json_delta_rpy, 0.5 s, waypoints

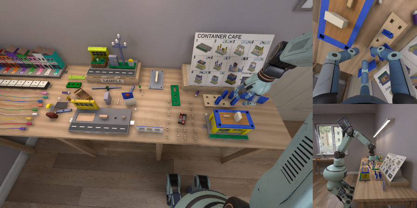R 435 -195 913, 0 1 -100, 100 0 0, 32, tips 0 -24 146, 21 12 146, -21 12 147. Base. Camera 45 213 1448, 54 2 -84, 4 -100 0

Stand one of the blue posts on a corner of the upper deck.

{"arm": {"position": {"x": 57.4, "y": -21.6, "z": -40.1}, "rotation": {"roll": -0.5, "pitch": -0.1, "yaw": 0.0}, "thumb": {"thumb_x": 0.0, "thumb_y": -0.1, "thumb_z": 0.0}, "index": {"index_x": -0.1, "index_y": 0.0, "index_z": 0.0}, "middle": {"middle_x": 0.1, "middle_y": 0.0, "middle_z": -0.2}}, "base": {"forward": 0.0, "left": -0.1, "turn_left": 0.0}}
